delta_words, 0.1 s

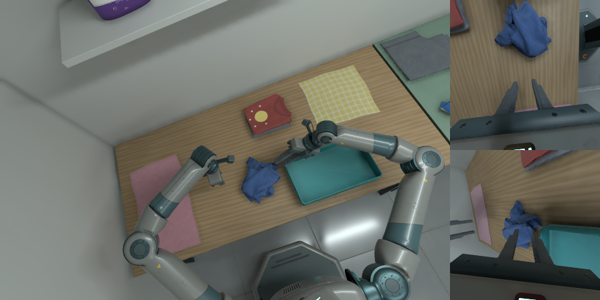R 32 1098 370, -64 75 -14, 76 65 2, 35. L -234 1043 293, 0 100 0, 30 0 -95, 38. Base. Camera 1207, -19 91 37, 98 20 0

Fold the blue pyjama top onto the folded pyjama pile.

R left 9 down 2 away 2 tipnear 4 cw 11 tipright 5 L right 0 B500500500
